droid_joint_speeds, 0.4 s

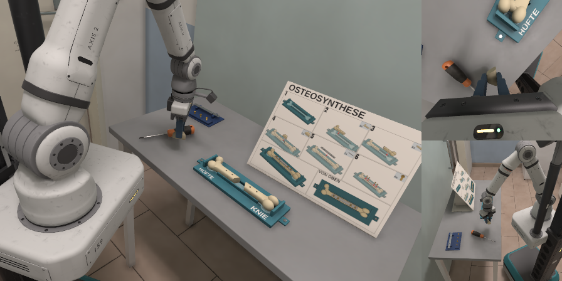R joints -71 23 126 1 31 62, 189 393 82, -1 0 -100, 15 -99 0, 21. Torso joints 544. Base. Camera 433 -363 596, -15 82 -56, 96 26 12

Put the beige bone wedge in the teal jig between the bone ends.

[0.65, 0.04, -0.07, -0.04, 0.03, 0.12, 1.00, 0.000, 0.000, 0.000, 0.000]
